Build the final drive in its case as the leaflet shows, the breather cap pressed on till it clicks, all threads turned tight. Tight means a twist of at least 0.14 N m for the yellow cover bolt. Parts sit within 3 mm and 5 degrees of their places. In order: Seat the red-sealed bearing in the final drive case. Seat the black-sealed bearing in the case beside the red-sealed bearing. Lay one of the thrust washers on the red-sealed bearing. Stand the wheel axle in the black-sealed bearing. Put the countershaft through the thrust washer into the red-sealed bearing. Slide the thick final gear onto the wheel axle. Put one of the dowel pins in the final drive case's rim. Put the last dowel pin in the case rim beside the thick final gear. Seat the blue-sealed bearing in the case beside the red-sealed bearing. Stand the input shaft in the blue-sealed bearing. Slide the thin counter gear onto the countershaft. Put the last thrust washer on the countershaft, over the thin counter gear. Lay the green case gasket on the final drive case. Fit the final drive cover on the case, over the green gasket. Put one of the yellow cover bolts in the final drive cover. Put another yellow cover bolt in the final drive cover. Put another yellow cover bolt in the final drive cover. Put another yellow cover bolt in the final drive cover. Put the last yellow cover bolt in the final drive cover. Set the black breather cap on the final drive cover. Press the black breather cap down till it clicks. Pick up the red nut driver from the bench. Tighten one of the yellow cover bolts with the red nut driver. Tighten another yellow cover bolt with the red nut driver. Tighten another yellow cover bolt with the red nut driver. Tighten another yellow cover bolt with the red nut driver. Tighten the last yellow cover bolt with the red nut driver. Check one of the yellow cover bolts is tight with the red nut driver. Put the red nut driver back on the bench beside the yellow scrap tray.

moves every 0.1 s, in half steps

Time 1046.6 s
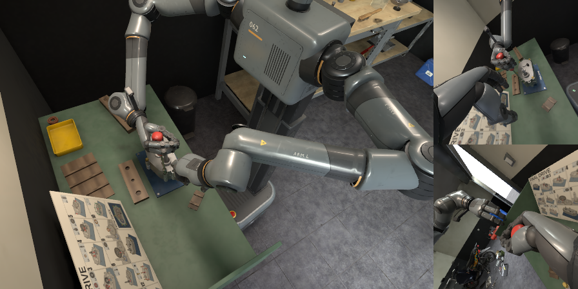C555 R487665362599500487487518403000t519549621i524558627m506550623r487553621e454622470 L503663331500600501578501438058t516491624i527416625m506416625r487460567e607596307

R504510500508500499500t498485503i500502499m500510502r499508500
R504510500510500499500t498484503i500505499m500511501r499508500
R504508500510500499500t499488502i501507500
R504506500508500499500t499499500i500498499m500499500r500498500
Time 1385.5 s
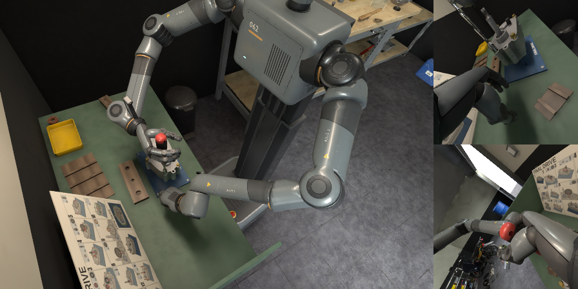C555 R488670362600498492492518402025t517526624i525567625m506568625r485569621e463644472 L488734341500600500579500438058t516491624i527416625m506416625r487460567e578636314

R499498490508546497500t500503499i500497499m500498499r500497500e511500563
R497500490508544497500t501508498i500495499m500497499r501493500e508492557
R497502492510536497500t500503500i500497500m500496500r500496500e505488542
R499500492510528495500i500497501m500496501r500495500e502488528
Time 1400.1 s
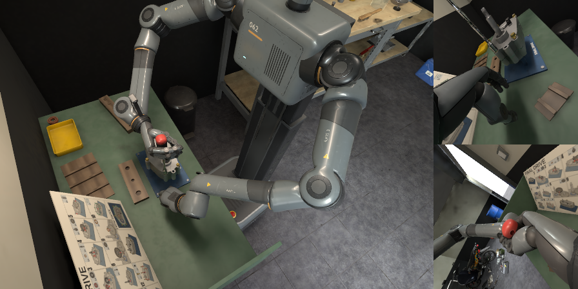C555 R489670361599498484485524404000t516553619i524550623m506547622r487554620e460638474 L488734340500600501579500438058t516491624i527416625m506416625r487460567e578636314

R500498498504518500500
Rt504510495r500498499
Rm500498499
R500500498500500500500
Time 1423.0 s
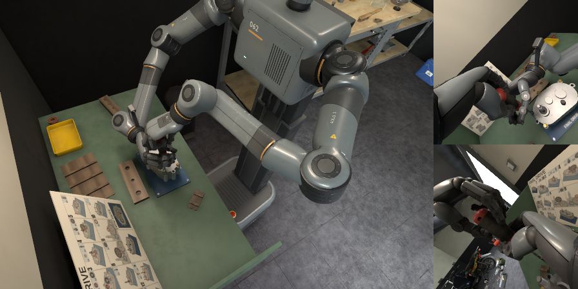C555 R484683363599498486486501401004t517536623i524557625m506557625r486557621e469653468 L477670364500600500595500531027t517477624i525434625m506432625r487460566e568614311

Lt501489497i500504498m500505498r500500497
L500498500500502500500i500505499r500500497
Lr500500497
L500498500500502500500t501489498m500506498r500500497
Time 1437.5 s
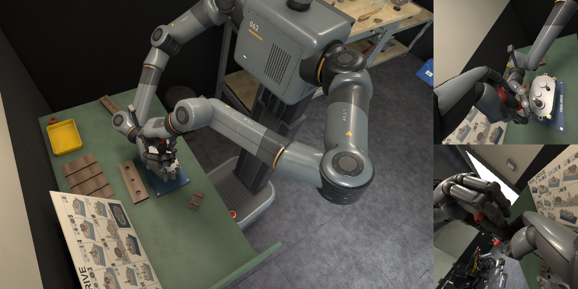C555 R483683363599498486486501401004t517536623i524557625m506557625r486557621e469653468 L476670364501600500596500473048t517485624i526421625m506421625r487460567e574607308

hold
hold
hold
hold
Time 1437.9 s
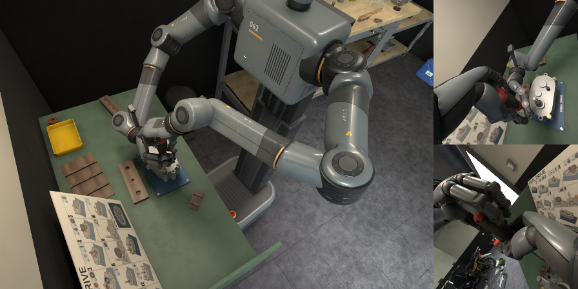C555 R483683363599498486486501401004t517536623i524557625m506557625r486557621e469653468 L476670364501600500596500473048t517485624i526421625m506421625r487460567e574607308

R498500498500510500500 L502500500500490500500t500499500i500502500m500501500
R498500498500518500500 L500500500500482500500t500497500
R498500498502524500500 L500500502500474500500t500492499i500504499m500504499r500500498
R498500500502524500500 L500500502500470500500t500498500i500501500m500501500r500500499
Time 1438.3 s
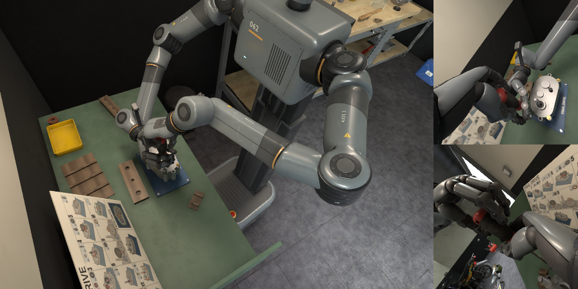C555 R483683362597498475475501403004t517536623i524557625m506557625r486557621e471654474 L476670364501600500599499485043t517483623i526423625m506422624r487460567e574610308

R498500500500522500500 L500500500500474500500t500494499i500504499m500504499r500500499
R498500498500518500500 L500500500500480500500t500502500i500499500m500500501r500500501
R500500498500510500500 L500500500500488500500
R500500500
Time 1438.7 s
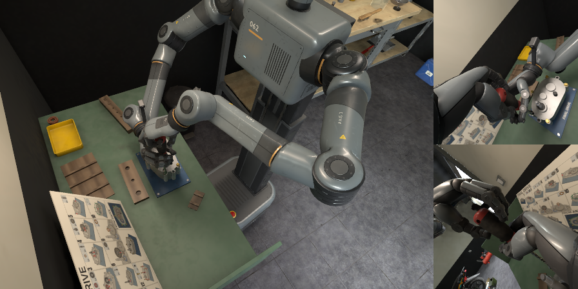C555 R482683361593499463463502407004t517536623i524557625m506557625r486557621e474656479 L476670364501600500600499501040t517481623i526424624m506424625r487460567e573612309

hold
hold
hold
hold
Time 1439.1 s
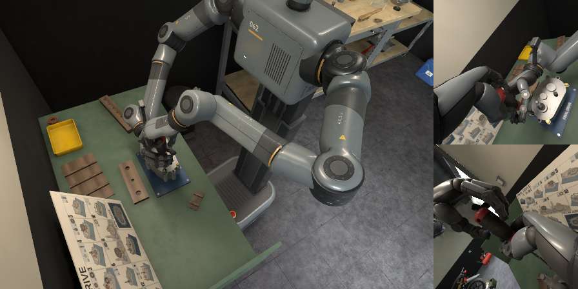C555 R482683361593499463463502407004t517536623i524557625m506557625r486557621e474656479 L476670364501600500600499501042t517482623i526424624m506424625r487460567e573612309

hold
hold
hold
hold
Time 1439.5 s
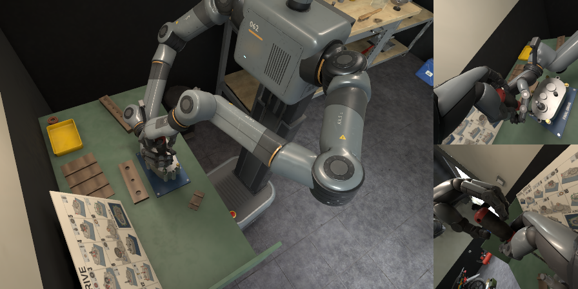C555 R482683361593499463463502407004t517536623i524557625m506557625r486557621e474656479 L476670364501600500600499501042t517482623i526424624m506424625r487460567e573612309

hold
hold
hold
hold
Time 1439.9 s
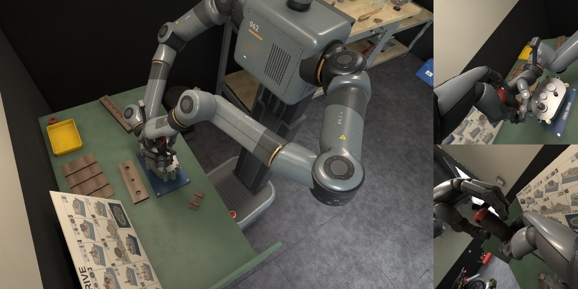C555 R482683361593499463463502407004t517536623i524557625m506557625r486557621e474656479 L476670364501600500600499501042t517482623i526424624m506424625r487460567e573612309

hold
hold
hold
hold
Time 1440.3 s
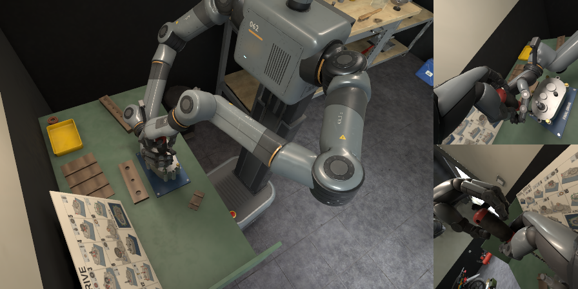C555 R482683361593499463463502407004t517536623i524557625m506557625r486557621e474656479 L476670364501600500600499501042t517482623i526424624m506424625r487460567e573612309

hold
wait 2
Lt500495500i500505500m500506499
L502500500t500490500i499510500m500512499
Lt500489500i499511500m500513499
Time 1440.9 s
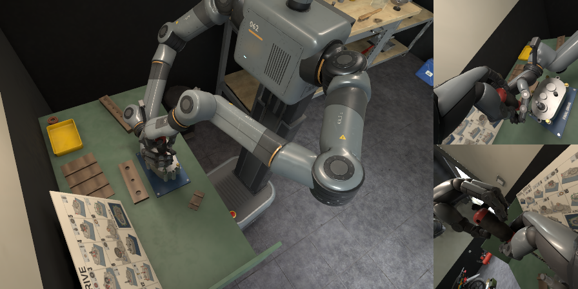C555 R482683361593499463463502407004t517536623i524557625m506557625r486557621e474656479 L476670364501600500600499501033t517478623i526428624m506429624r487460567e573612309

Lt500490500i499511500m500512500
Lt500499500i500499500m500500499
Lt501492498i500500499m500502498r500500498
Lt502485496i500502498m500504497r500500497
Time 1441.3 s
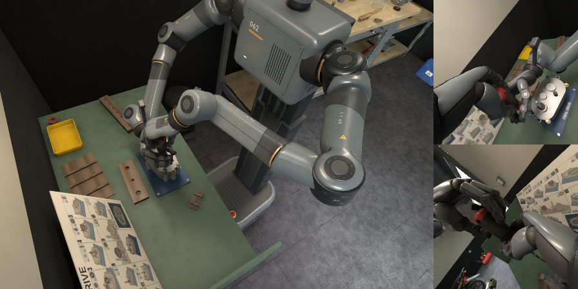C555 R482683361593499463463502407004t517536623i524557625m506557625r486557621e474656479 L477670364501600500600499501028t517477624i525432625m506432625r487460566e573612309

Lt501485496i500505498m500507497
L500500500500516500500t501485496i499508498m500510497r500500497
L500498502500544500500r500500497
L502498500500564500500e508462495
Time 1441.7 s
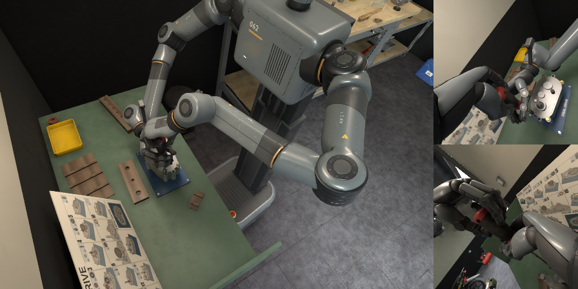C555 R482683361593499463463502407004t517536623i524557625m506557625r486557621e474656479 L477670364501600500599499486026t517475623i525432624m506432624r487460563e574610308

L500500498500570500500r500500497
L498500498500570500500
L498498500500570500500t497485496m500505498r500500497
L500498502502556500500
